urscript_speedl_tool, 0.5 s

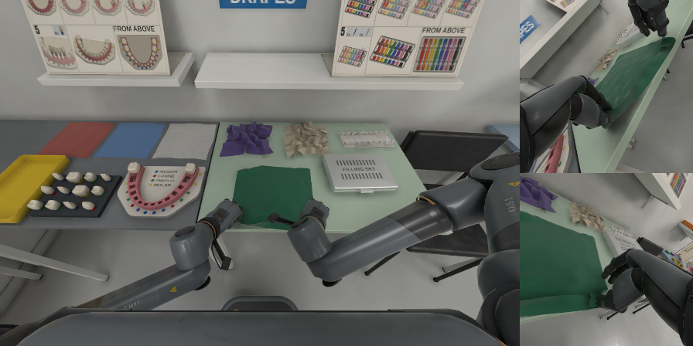R 151 580 265, 1 99 16, 58 -13 80, 34, tips 17 22 124, 26 72 125, 6 72 125, -13 40 67. L -83 591 269, 4 95 31, -51 28 -81, 0, tips 14 -39 124, 24 -52 125, 6 -53 126, -14 -43 56. Base. Head 0 52. Camera 1420, 0 79 61, 100 0 0

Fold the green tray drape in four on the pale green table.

speedl(in_tool([-0.017, -0.002, -0.055, -0.06, 0.02, -0.13]), a=5) # right
rq_move(149) # right
set_thumb([0.000, -0.006, 0.000]) # right
set_index([0.000, 0.005, 0.000]) # right
set_middle([0.000, 0.005, 0.000]) # right
set_ring([0.000, 0.000, 0.000]) # right
speedl(in_tool([0.000, 0.000, 0.000, 0.00, 0.00, 0.00]), a=5) # left
rq_move(255) # left
set_thumb([0.000, 0.000, 0.000]) # left
set_index([0.000, 0.000, 0.000]) # left
set_middle([0.000, 0.000, 0.000]) # left
set_ring([0.000, 0.000, 0.000]) # left
set_base([0.000, 0.000, 0.000])
set_head([0.00, 0.00])
